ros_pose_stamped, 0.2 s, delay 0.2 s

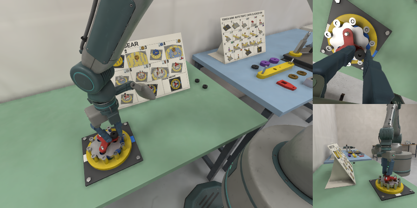R 501 295 79, 0 0 -100, -5 -100 0, 26. Camera 175 368 499, 57 -45 -69, -65 -76 -4
pose: {position: {x: 0.5014, y: 0.2945, z: 0.0790}, orientation: {x: 1.000, y: -0.027, z: 0.002, w: 0.002}}
gripper: {position: 0.0263}

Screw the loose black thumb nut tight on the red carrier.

pose: {position: {x: 0.4913, y: 0.3007, z: 0.0793}, orientation: {x: 0.877, y: -0.481, z: -0.001, w: 0.000}}
gripper: {position: 0.0177}
